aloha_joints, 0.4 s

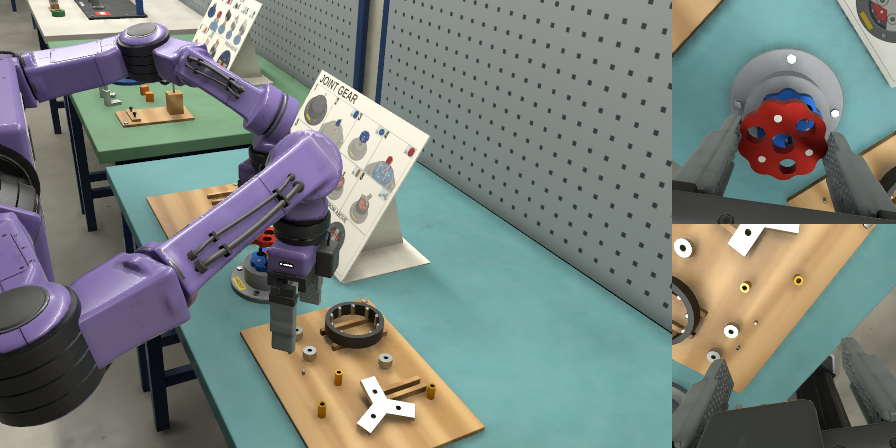R joints 152 87 39 119 55 123 -149, 402 -389 991, 0 0 -100, -67 -74 0, 94. L joints 103 -1 81 74 -43 -102 -34, 473 -102 952, 0 0 -100, 65 -76 0, 69. Torso joints 711. Base. Camera 134 -986 1490, 41 77 -48, 90 -44 6
[1.796, -0.021, 1.406, 1.299, -0.754, -1.779, -0.593, 0.74, 2.655, 1.519, 0.688, 2.082, 0.967, 2.143, -2.595, 1.00, 0.711, 0.000, 0.000, 0.000]

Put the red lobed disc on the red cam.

[1.767, -0.037, 1.381, 1.289, -0.793, -1.732, -0.604, 0.63, 2.656, 1.523, 0.689, 2.083, 0.965, 2.146, -2.597, 1.00, 0.711, 0.000, 0.000, 0.000]
